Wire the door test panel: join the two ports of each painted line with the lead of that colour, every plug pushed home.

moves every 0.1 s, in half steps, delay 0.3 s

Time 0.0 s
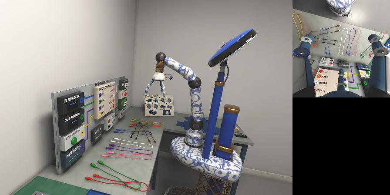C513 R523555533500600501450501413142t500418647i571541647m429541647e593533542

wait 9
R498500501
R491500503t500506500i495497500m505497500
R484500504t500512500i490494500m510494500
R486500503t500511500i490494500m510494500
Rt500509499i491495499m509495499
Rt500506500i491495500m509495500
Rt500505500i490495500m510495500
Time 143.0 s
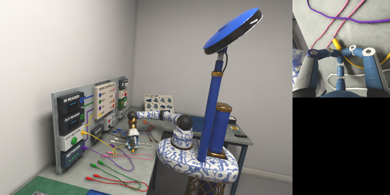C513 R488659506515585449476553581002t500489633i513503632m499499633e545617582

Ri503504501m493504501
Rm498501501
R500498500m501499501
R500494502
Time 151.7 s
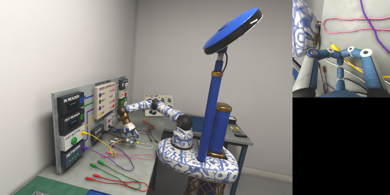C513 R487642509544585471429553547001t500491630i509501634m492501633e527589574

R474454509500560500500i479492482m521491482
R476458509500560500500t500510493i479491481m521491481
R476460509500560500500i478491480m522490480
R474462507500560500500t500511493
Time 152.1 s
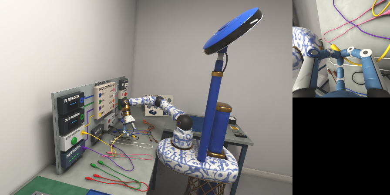C513 R481631511527585455457553573001t500491630i508501634m492501634e535582578

R474464507500562500500i477490479m523490479
R474466507500562500500
R474466507500560500500t500512492i476489477m524489477
R472466506500560500500t500512491i475489476m525489476
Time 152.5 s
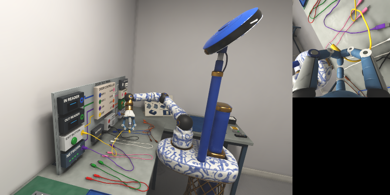C513 R475623512504585448494552585001t500492630i508502634m492501634e546574580

R470468506500560500500
R470470506500560500500
R468470506500560500500
R468472504500562500500
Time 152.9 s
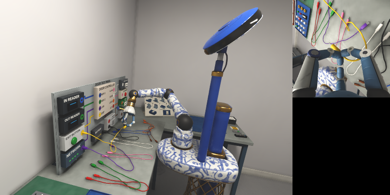C513 R468616514481585451532552579000t500492630i508501634m492501634e554563578

R466472504500562500500
R464474506500560500500
R460474506502560502500
R456478506502560502500
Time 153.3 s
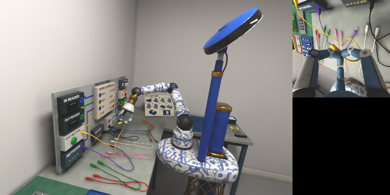C513 R461610515462585465564552557000t500492630i508501634m492501634e558548570

R454480505500560500500
R450484507500560500500
R446486507502560500500
R446488507502556500500
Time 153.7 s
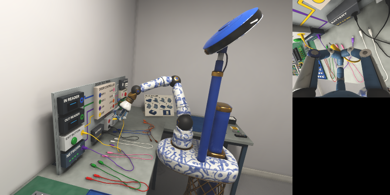C513 R451606517450586485582552524000t500492630i508501634m492501634e556532552

R450490509502546500500
R460496510500528500500
R470500508
R484502505502502500500
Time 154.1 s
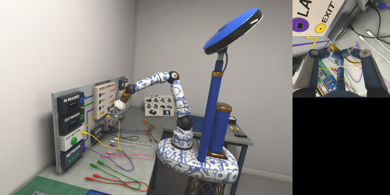C513 R440603519449586506585551490000t500492630i508501634m492501634e547525536

R494500500
hold
R500500500
hold
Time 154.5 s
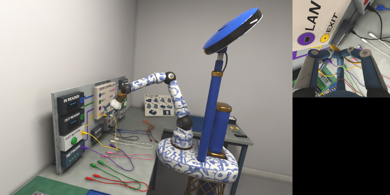C513 R435603520449586508585551486000t500492630i508501634m492501634e543527535

hold
hold
hold
hold
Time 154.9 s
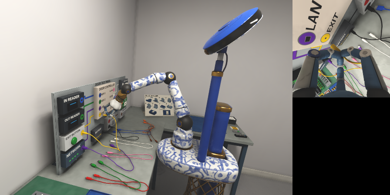C513 R435603520449586509585552486000t500492630i508501634m492501634e543527535

hold
hold
hold
R496500502500502502500
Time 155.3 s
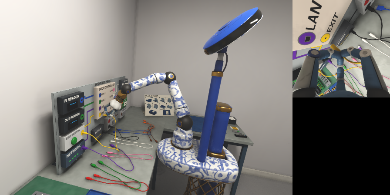C513 R435603520449586509585552486000t500492630i508501634m492501634e543527535

R492500504500504504500
R488500507500506506500
R488500507500506506500
R490500503
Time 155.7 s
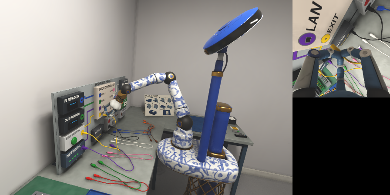C513 R435603521448585509584553485000t500492630i508501634m492501634e542527535

R492502500
R492504500
R492506498
R492506496
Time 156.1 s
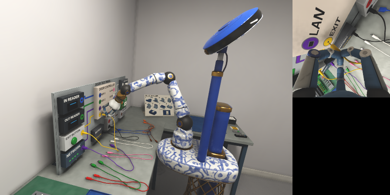C513 R432604521446584511582555483000t500492630i508501634m492501634e541527534

R492504498
R492500502
R492496504t500512491
hold
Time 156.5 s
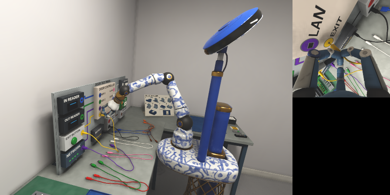C513 R430605521446584511582555483000t500492630i508501634m492501634e539528535

hold
hold
Rt500513491
hold
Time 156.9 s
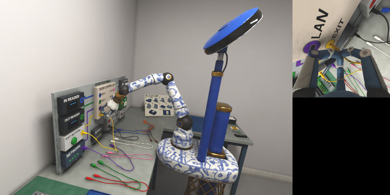C513 R430604522446584511582555483000t500492630i508501634m492501634e538529535

Rm526488476
R498500500
R492498502502500498500t500513490m526488475
R484498505
R480498505
R476498505i474487475
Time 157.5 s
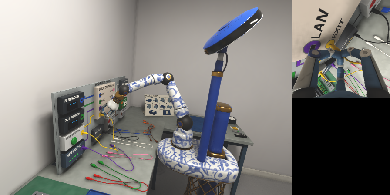C513 R429604522446584511582555483000t500492631i508502635m492502635e538529535

R474498507
R476502505
R478504503
Rm526485474
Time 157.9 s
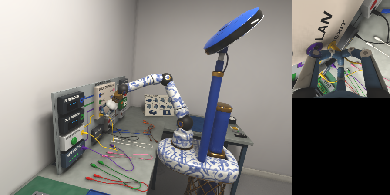C513 R427604522447584511582554483000t500494630i508503635m492504635e535531536

R482502503
R484500505
hold
hold
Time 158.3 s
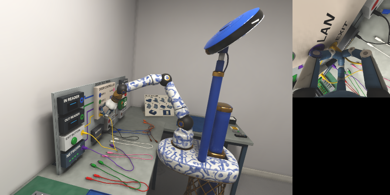C513 R427604522447584511583554483000t500495630i508504635m492504635e535531536

Re493510510
R482502505e488526535
Re483542555
R484504505e480552565
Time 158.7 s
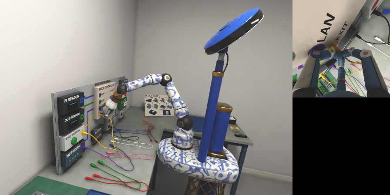C513 R427604522447584511583554483000t500495630i508504635m492504635e535531537

Re476562567
Re471570564
Re467578558
R484506503500500500500e463586552
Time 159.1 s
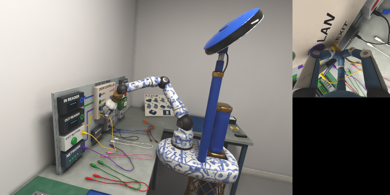C513 R427603522447584512582554483000t500495630i508504635m492504635e532541549

Re453614561
R484506507e458606544
Re471566520
hold
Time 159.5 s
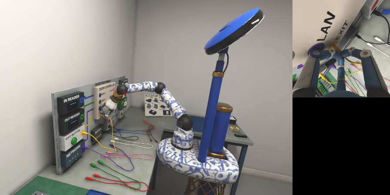C513 R427603522447584511583554483000t500495630i508504635m492504635e526557561

hold
hold
R486502505t500508493i478488479m522488479
R488498503t500498498i491496490m508495490
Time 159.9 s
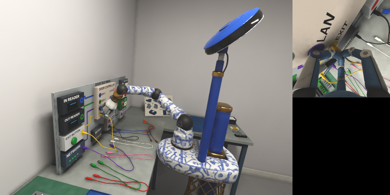C513 R427603522447584511582554483000t500495630i508504635m492504635e523565563

R492492502t500489501i505503496m494503496
R502482500t500487503i509505498m491505498
R516470497t500485504i510506499m490506499
R545472489498504498500t500488503i507504500m493504501
R575478480498508498500t500496501i502502501m498502501e537478514
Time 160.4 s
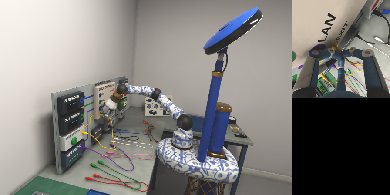C513 R427601522446583512582555483009t500489630i511506632m489506631e524564563

R597498473500512498500t500501500e541480518
R604522468500516496500e541480516
R600544466500520496500e531484508
R594560467500522496500e518488503
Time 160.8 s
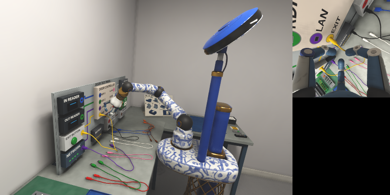C513 R441598518447583514581555479025t500479633i517510633m483510633e531559566

R578578468498520496500e502496498
R562592471498520498500e483502491
R541606474500518498500e465512486
R519612479500514496500e451526483
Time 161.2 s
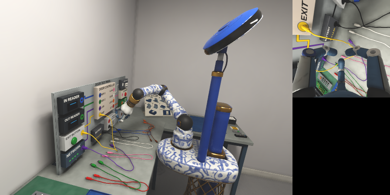C513 R461610512450584521577554467023t500480633i517510633m483510633e536557567

R493612488e445542485
R470604496500502498500e445552489
R450586505
R442562509
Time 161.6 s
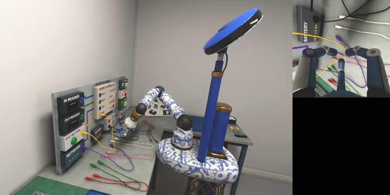C513 R465634507453585526574553459023t500480633i517510633m483510633e526562564

R453536511
R468518508
R482506505
hold
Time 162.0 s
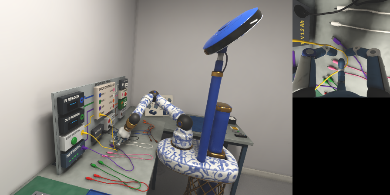C513 R455648509454585526574553458023t500480633i517510633m483510633e518571562

hold
hold
hold
R494508504
R488518509
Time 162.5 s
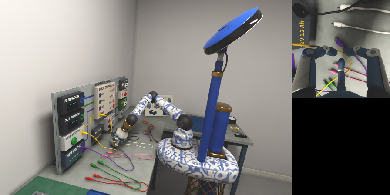C513 R453649509454585526574553459023t500480633i517510633m483510633e518572562

R485526511500498500500
R483530513e494526506
R486530509500498502500
R492524506
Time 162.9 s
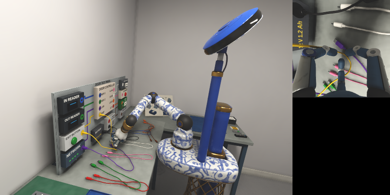C513 R450653511454585525574553459023t500480633i517510633m483510633e517574562

R496516502
R498512502
hold
hold
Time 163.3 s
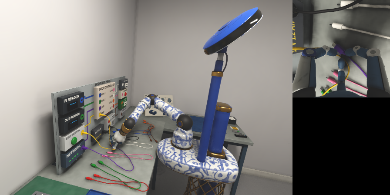C513 R448658512453585525574553460023t500480633i517510633m483510633e516578563

hold
R500500500
R500502500502500498500
hold
R500502500
